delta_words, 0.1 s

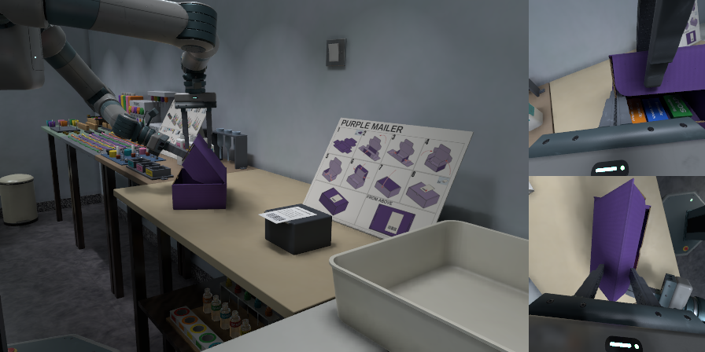R -214 217 1409, 2 100 0, -100 2 -7, 60. L -228 279 1469, 89 45 8, 11 -3 -99, 2. Base. Camera 386, 0 22 98, 100 0 0

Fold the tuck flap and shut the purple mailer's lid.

R right 2 down 1 near 1 tipright 1 close 1 L right 0 tipaway 0 close 2 B500500500
